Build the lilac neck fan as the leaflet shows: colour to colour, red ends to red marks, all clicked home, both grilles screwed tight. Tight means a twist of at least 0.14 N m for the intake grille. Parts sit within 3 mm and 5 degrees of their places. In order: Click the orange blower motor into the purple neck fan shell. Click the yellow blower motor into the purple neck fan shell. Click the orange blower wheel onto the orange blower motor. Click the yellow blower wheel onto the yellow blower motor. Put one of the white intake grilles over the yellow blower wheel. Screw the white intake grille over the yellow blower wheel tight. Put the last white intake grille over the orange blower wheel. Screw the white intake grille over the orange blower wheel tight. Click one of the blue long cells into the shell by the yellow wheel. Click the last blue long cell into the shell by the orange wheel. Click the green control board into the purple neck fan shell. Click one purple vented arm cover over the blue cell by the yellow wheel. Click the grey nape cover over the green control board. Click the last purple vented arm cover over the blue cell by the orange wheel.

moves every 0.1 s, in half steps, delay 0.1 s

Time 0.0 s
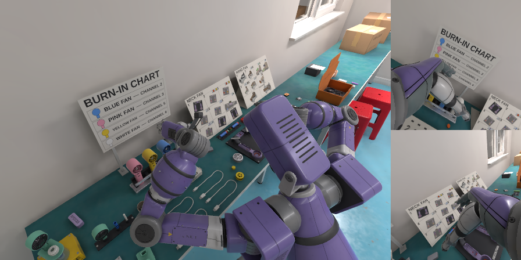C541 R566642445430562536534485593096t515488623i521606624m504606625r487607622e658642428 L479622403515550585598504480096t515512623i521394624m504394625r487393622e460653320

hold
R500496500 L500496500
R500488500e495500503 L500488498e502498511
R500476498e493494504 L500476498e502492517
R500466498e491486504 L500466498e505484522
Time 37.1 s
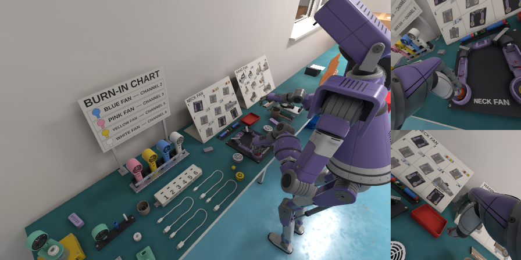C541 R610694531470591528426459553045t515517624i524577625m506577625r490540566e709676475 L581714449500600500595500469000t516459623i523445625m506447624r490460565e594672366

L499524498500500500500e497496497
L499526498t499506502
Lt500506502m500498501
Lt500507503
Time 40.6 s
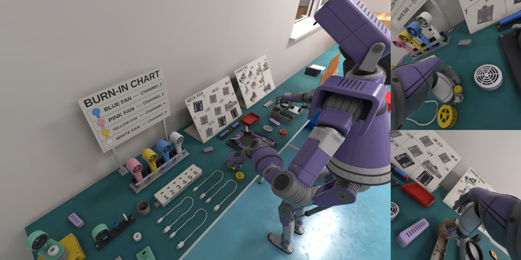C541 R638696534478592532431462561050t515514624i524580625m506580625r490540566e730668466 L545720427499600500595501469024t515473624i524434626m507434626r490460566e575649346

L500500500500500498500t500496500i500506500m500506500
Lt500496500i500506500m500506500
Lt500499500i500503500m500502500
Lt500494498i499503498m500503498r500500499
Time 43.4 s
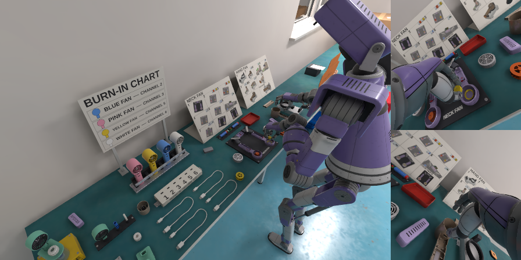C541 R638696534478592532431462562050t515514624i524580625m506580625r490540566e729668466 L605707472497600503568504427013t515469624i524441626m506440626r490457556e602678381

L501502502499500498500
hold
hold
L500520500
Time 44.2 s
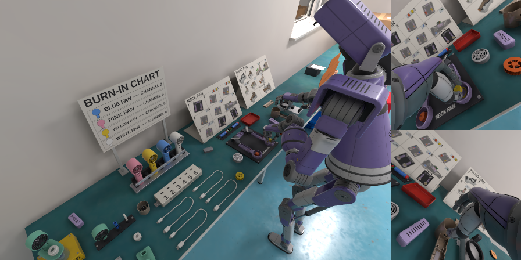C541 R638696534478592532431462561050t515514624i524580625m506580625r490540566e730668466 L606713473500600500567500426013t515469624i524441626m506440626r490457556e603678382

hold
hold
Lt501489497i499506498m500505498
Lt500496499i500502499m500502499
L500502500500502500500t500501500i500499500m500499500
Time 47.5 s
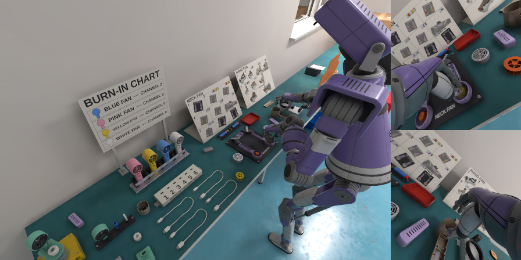C541 R638696534478592532431462561050t515514624i524580625m506580625r490540566e730668466 L606714473500600500567500426000t516458622i523447624m506447623r490460564e603678382

L498520500t499507503i501496501e494500499
L499526498t500507503i501496501
L499526498t500507503m501497502
R498500501
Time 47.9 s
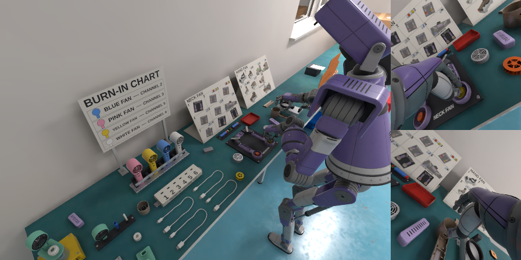C541 R638696534478592532431462561050t515514624i524580625m506580625r490540566e730668466 L606714473500600501567501426000t514459623i523445625m506445624r490460566e602678382

Lt501508503m501497502
Lt501509503i500501500
R499500498 L499522498t501513503i500498500m500493502
R498498473499492498500 L499500498t502521502i500492500m500486501
R497498444499484496500 L495472495496498499500t502529502i500486500m500479501
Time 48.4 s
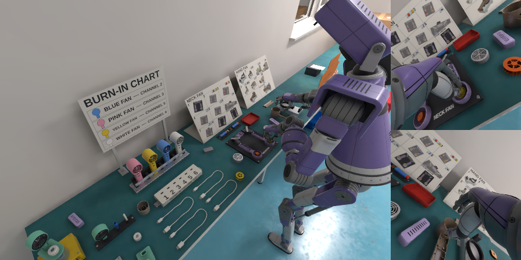C541 R638696533478592532431463561050t515514624i524580625m506580625r490540566e729668466 L606714473500600501567500426003t514460624i524443625m507443625r490460566e602678382

R492496418497476493500 L482434488499496496500t501523499i500483500m499473499
R487496407497472493500 L469412474500496492500t499511499i500484500m500485499e473492500
R476496410495468495500 L445428456499494494500t499502499m500494500e458484478
R470502417495468495500 L425454443497494495500m500501501
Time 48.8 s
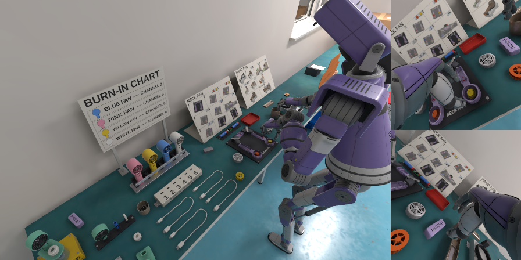C541 R636695516477594527419467549050t515514624i524580625m506580625r490540566e735665464 L602701469504600500569497427052t516488625i524423625m506418625r490460566e600678382

R488520419497472495500 L412478436497492495500
R511540418497476495500 L406490435499492498500m500502500
R526552432497480497500 L409498433501494504500m500501500
R528554451498484500500 L410500430500494508500e457446410
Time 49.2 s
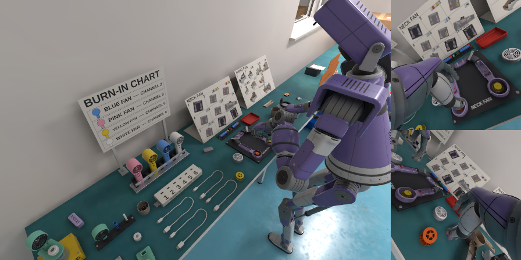C541 R633699501476595521411470535050t515514624i524580625m506580625r490540566e739662463 L587697459507600499572495431052t515487624i524421625m506420626r490460566e591672371

R516536477498492500500 L415500427500494508500e461440411
R506516491 L415500425502492511500e468432408
L418502421502494511500
L422500420502494511500
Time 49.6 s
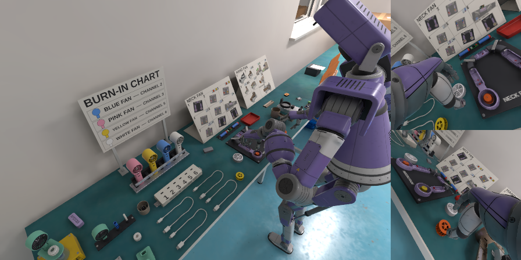C541 R637706494475595518409471529050t515514624i524580625m506580625r490540566e743658461 L566697442500600500575501434051t515487624i524421625m506420626r490460566e583660352

L424502414501492515500
L428502413502492517500
L432500412503494521500
L435500411503494523500
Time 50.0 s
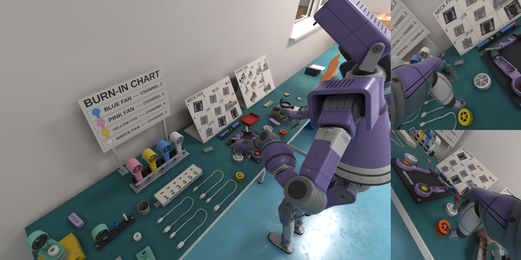C541 R637706495475595518409471529050t515514624i524580625m506580625r490540566e743658462 L550697425490599502578509438051t515487624i524421625m506420626r490460566e580642335

L432504412504492528500
L431506416505492530500
L439508426505494530500e570508473
L448510441502494525500
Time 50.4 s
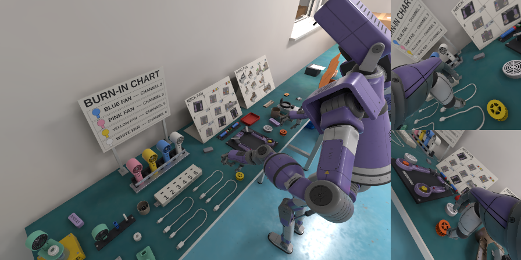C541 R637706495475595518409471529050t515514624i524580625m506580625r490540566e743658462 L535697408471596505577527442051t515487624i524420625m506420626r490460566e589632324

L469510466500496516500
L488504489501498506500
hold
hold
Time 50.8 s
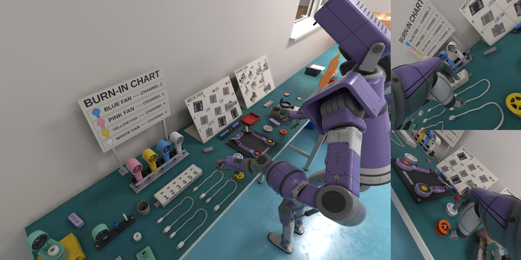C541 R637706495475595518409471529050t515514624i524580625m506580625r490540566e743658462 L529698402462592505575535444051t515487624i524420625m506420626r490460566e597635322

R495516505491498488500
R490532508483498476500
R487540513479500468500
R488538509478500470500
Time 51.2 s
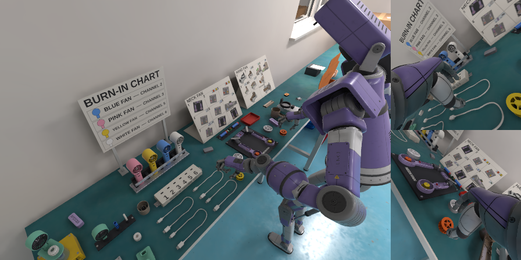C541 R636710495483598512407480529050t515514624i524580625m506580625r490540566e740660467 L529698402462592505575535444051t515487624i524420625m506420626r490460566e597635322

R492538506485500478500
R495536503491500486500
R500524500496500493500
hold
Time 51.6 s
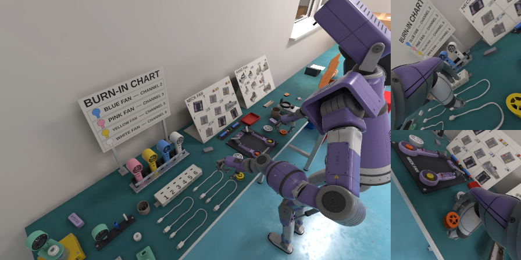C541 R635718496500600500405500531050t515514624i524580625m506580625r490540566e732665474 L529698402462592505575534444051t515487624i524420625m506420626r490460566e597635322

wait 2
Rt500506500i500495500m500495500
hold
Ri500495500m500495500
Rt500504500i500495500m500495500
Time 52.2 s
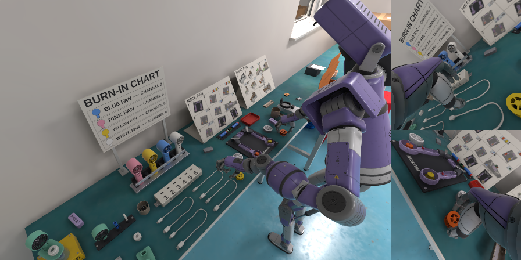C541 R635719496501600500405500531043t515518624i524576625m506576625r490540566e731665475 L529698402462592505575534444051t515487624i524420625m506420626r490460566e597635322

Ri500495500m500495500
Rt500503500i500495500m500495500
Rt499500500i500499500m500499500
Rt500506499i499498499m500498499r500500499
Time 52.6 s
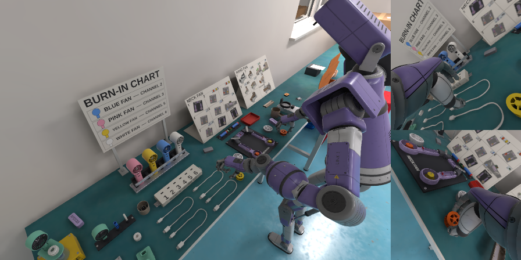C541 R635719496501600500405500531037t515520624i524572626m506572625r490540566e731665475 L529698402462592505575534444051t515487624i524420625m506420626r490460566e597635322

Rt501512498i499496499m500496498r500500497
Rt501515497i499494499m500494498
R495490505r500500497
R487470513t501514497i499492498m500493498r500500497
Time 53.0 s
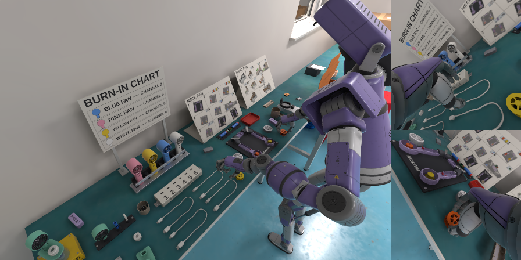C541 R635719496501600500405500531035t515521624i524572625m506572625r490540563e731665475 L529698402462592505575534444051t515487624i524420625m506420626r490460566e597635322

R475446529
R462426547r500500497
R457414552
R460406548i500493499m500493498r500501497
